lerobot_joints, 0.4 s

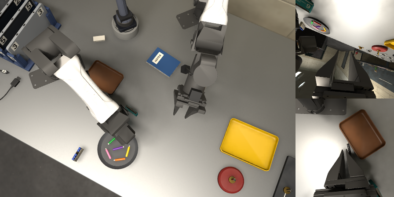R joints 22 23 114 73 80 5, 212 -201 22, -52 -1 -85, -21 97 11, 8. L joints 36 5 112 12 82 5, 411 18 121, 55 -55 -63, 62 77 -15, 34. Camera 555 -162 934, -27 13 -95, 41 91 1
{"right_j1.pos": 21.9, "right_j2.pos": 23.2, "right_j3.pos": 113.7, "right_j4.pos": 72.8, "right_j5.pos": 79.5, "right_j6.pos": 5.4, "right_grip.pos": 11, "left_j1.pos": 35.5, "left_j2.pos": 5.3, "left_j3.pos": 112.1, "left_j4.pos": 11.8, "left_j5.pos": 82.3, "left_j6.pos": 4.6, "left_grip.pos": 45}

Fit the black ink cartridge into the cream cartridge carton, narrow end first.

{"right_j1.pos": 25.5, "right_j2.pos": 21.6, "right_j3.pos": 110.4, "right_j4.pos": 74.1, "right_j5.pos": 81.8, "right_j6.pos": 10.1, "right_grip.pos": 29, "left_j1.pos": 35.5, "left_j2.pos": 5.3, "left_j3.pos": 112.1, "left_j4.pos": 11.8, "left_j5.pos": 82.3, "left_j6.pos": 4.6, "left_grip.pos": 45}
